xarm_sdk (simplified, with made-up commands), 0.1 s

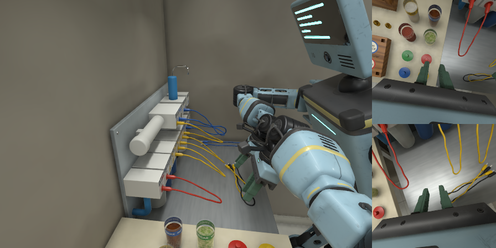R 407 -67 214, 50 -9 -86, -19 -98 0, 26. L 407 197 285, 39 -1 -92, -2 -100 0, 24. Base. Camera 496 688 693, 15 -91 -38, -99 -15 -3
right.set_servo_cartesian([407.5, -67.5, 214.0, -179.9, -30.4, -11.0])
right.set_gripper_position(198)
left.set_servo_cartesian([406.5, 197.3, 284.6, -179.9, -23.2, -1.4])
left.set_gripper_position(189)
base.move(0.0, 0.0, 0.0)

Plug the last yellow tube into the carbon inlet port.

right.set_servo_cartesian([406.1, -130.9, 200.3, -180.1, -28.2, -19.7])
left.set_servo_cartesian([389.8, 145.4, 251.3, -179.9, -20.0, -3.5])
base.move(0.1, 0.0, 0.0)
